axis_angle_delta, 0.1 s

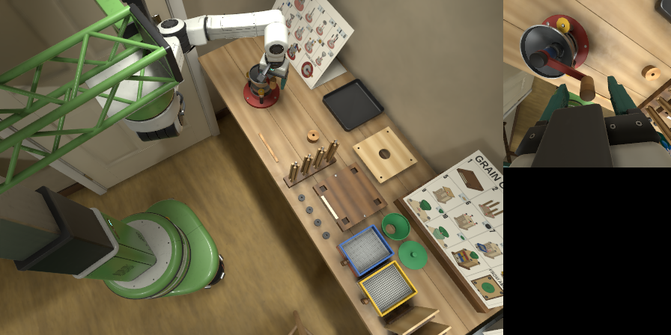R 774 83 188, 0 4 -100, 54 -84 -4, 71. Base. Camera 295 -491 1203, 19 32 -93, 80 -60 -4

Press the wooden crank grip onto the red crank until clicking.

position: 0.0 0.0 -0.1; rotation: 0.06 -0.05 1.00 0.1; gripper: 9.4
base: 0.0 0.0 0.0
